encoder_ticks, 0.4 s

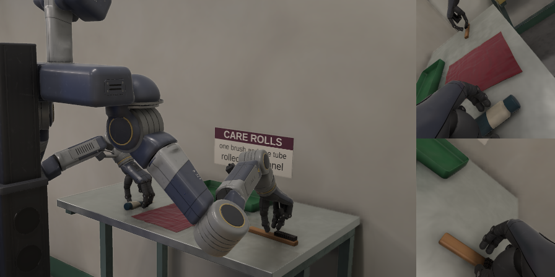R joints 79 52 -84 103 39 -69 22, 491 -335 36, -1 0 -100, 100 -7 -1, 25, tips 15 29 123, 23 69 125, 6 69 125, -10 40 65, -21 39 58. L joints 59 39 -69 96 69 -87 -55, 432 163 16, 0 0 -100, -21 98 0, 46, tips 15 -17 124, 24 -78 125, 6 -78 125, -10 -40 66, -22 -39 60. Torso joints 534. Base. Camera -655 -1017 521, 77 62 -17, 63 -78 2
2951,2636,1092,3222,2497,1268,2304,25,15,29,123,23,69,125,6,69,125,-10,40,65,-21,39,58,2724,2489,1263,3145,2837,1053,1419,46,15,-17,124,24,-78,125,6,-78,125,-10,-40,66,-22,-39,60,534,0,0,2048

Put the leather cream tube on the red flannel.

2964,2610,1068,3206,2472,1298,2294,37,15,21,124,24,73,125,6,73,126,-10,40,66,-21,39,60,2723,2491,1264,3144,2838,1053,1419,48,15,-16,124,24,-79,125,6,-78,125,-10,-41,66,-21,-39,60,532,0,0,2048
